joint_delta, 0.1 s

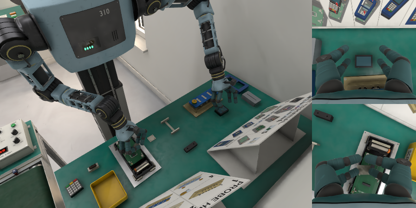R joints -26 1 -30 121 -15 -66 97, 355 -43 67, 50 19 -85, 35 -94 -1, 4, tips 19 -12 106, 19 8 104, -19 18 109, -19 -19 109. L joints -27 83 -18 109 28 -22 144, 418 415 68, 58 -5 -82, -7 -100 0, 67, tips 19 42 131, 19 -42 131, -19 -42 131, -19 42 131. Torso joints 861. Base. Camera 726 -189 741, -57 37 -73, 60 80 -6

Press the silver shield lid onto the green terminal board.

R471426522487376505616501t500500500i500500500m500490494r500511493 L500500500500500500500501i500500500m500500500r500500500 B500500500
